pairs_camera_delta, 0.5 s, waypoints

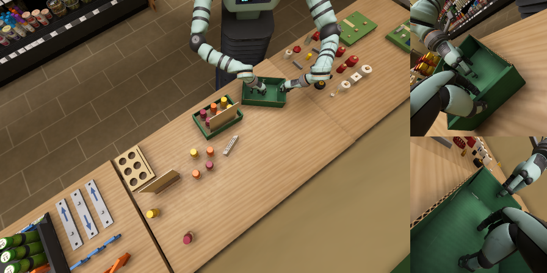R 301 -250 1061, 6 32 95, 97 21 -13, 35, tips 13 7 105, 13 72 105, 5 37 62. L 443 -246 1009, 11 32 94, 99 5 -14, 0, tips 13 -39 103, 14 -61 105, 5 -37 54. Base. Camera 956, -6 -32 -95

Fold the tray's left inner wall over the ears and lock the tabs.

R: position x=-1 y=+4 z=+12 rotation rx=+0.1 ry=-0.2 rz=+0.0 grip=+4 thumb thumb_x=+0 thumb_y=-2 thumb_z=-1 index index_x=+1 index_y=+5 index_z=+1 middle middle_x=+0 middle_y=+0 middle_z=+0 | L: position x=+4 y=+5 z=+11 rotation rx=+1.7 ry=-13.9 rz=+4.6 thumb thumb_x=+4 thumb_y=-25 thumb_z=-15 index index_x=+2 index_y=+25 index_z=-9 middle middle_x=+0 middle_y=-1 middle_z=-1 | base forward=+0 left=+0 turn_left=+0.0
